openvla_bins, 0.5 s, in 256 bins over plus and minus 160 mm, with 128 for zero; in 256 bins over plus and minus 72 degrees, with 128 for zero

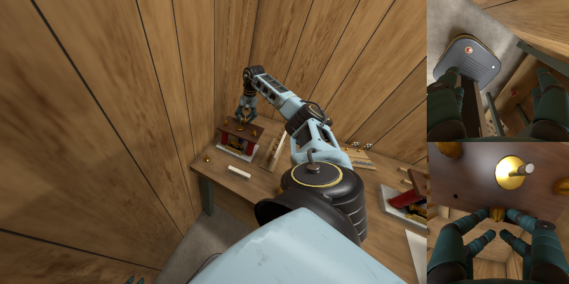R 166 -124 747, 0 71 70, -97 -18 18, 27, tips 19 -22 131, 19 21 131, -19 10 129, -19 -11 129. L -254 511 430, 21 42 89, 4 -91 42, 112, tips 19 66 131, 19 -66 131, -19 -66 131, -19 66 131. Base. Head -42 45. Camera 1375, 0 -71 -71

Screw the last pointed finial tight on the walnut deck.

120 129 127 128 87 88 73 128 129 128 128 128 128 128 130 129 128 124 129 128 128 128 128 128 128 255 128 128 128 128 128 128 128 128 128 128 128 128 128 128 128 128 128
